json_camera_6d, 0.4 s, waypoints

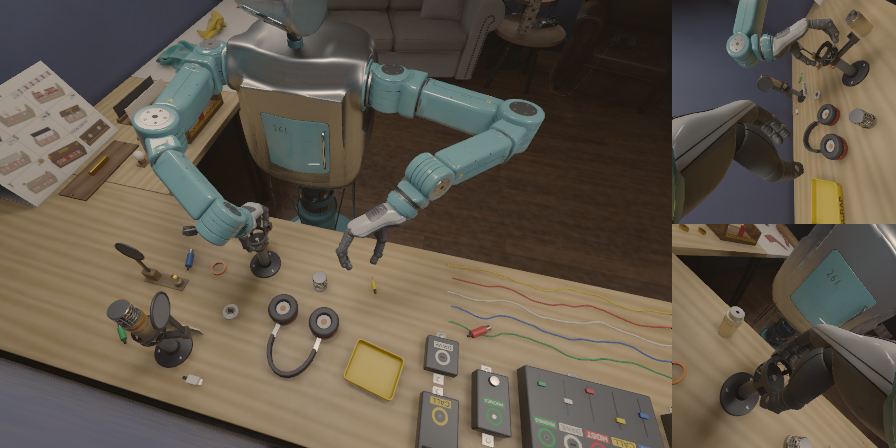R -206 28 816, 1 59 81, 21 -79 58, 64, tips 15 7 125, 21 86 126, 4 86 126. L 53 77 681, -8 86 51, 97 -6 25, 42, tips 15 -18 125, 21 -75 126, 4 -76 125. Base. Camera 823, 0 -60 -80
{"right": {"position": [-0.206, 0.028, 0.816], "rotation": [-0.978, -0.166, 0.130, 0.211, -0.788, 0.578], "gripper": 0.064, "thumb": [0.015, 0.007, 0.125], "index": [0.021, 0.086, 0.126], "middle": [0.004, 0.086, 0.126]}, "left": {"position": [0.053, 0.077, 0.681], "rotation": [-0.248, -0.511, 0.823, 0.965, -0.058, 0.254], "gripper": 0.042, "thumb": [0.015, -0.018, 0.125], "index": [0.021, -0.075, 0.126], "middle": [0.004, -0.076, 0.125]}, "base": [0.000, 0.000, 0.000]}

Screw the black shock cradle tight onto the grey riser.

{"right": {"position": [-0.206, 0.028, 0.815], "rotation": [-0.977, -0.170, 0.130, 0.214, -0.786, 0.581], "gripper": 0.056, "thumb": [0.015, 0.011, 0.125], "index": [0.021, 0.081, 0.126], "middle": [0.004, 0.081, 0.126]}, "left": {"position": [0.053, 0.077, 0.681], "rotation": [-0.247, -0.513, 0.822, 0.965, -0.057, 0.254], "gripper": 0.042, "thumb": [0.015, -0.018, 0.125], "index": [0.021, -0.075, 0.126], "middle": [0.005, -0.076, 0.125]}, "base": [0.000, 0.000, 0.000]}
